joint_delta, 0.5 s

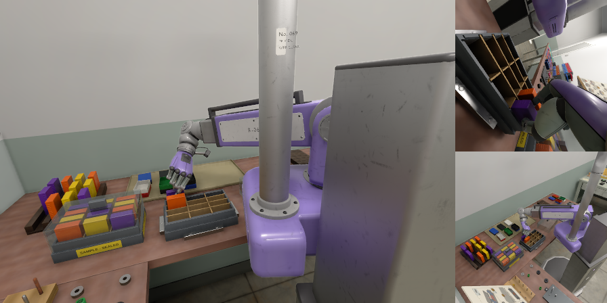R joints -48 80 51 45 -104 -157, 255 437 85, -22 46 -86, -95 -30 8, 4, tips 14 31 121, 15 68 123, 7 32 70, -7 29 65, -17 31 57. Torso joints 697. Base. Camera -385 244 441, 95 2 -33, 0 -100 -5

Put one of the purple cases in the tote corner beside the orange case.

R501500502500499500505t500496500i500502500m500501502r499500501l500500502
